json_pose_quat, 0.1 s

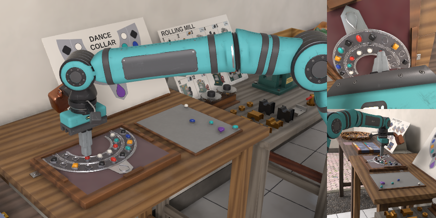R 866 356 873, 0 0 -100, 34 94 0, 0. Camera 255 1126 1450, 40 -81 -43, -89 -45 1
{"arm": {"position": [0.866, 0.356, 0.873], "rotation": [0.001, 0.172, 0.985, 0.001], "gripper": 0.000}}

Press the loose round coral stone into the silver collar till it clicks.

{"arm": {"position": [0.866, 0.356, 0.860]}}
